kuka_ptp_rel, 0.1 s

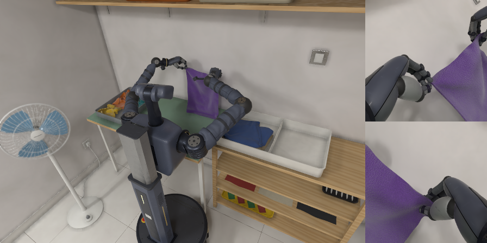R joints 110 25 -95 91 35 -54 78, 703 -10 1126, 64 16 -75, 73 18 66, 0, tips 15 39 125, 22 53 126, 3 50 127, -13 47 122, -27 49 109. L joints 81 44 -42 72 99 -53 -26, 708 238 1156, 49 -45 -75, -55 51 -66, 0, tips 15 -43 122, 23 -55 125, 6 -51 123, -10 -43 56, -22 -42 51. Torso joints 581. Base. Camera -640 -687 1880, 64 48 -60, 54 -84 -9

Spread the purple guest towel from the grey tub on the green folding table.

R: PTP_REL {A1 -0.48, A2 0.11, A3 -0.08, A4 1.58, A5 -0.08, A6 -1.98, A7 0.85}
R: GRIP(0.2)
L: PTP_REL {A1 -1.91, A2 1.45, A3 0.27, A4 2.68, A5 -0.10, A6 0.75, A7 0.63}
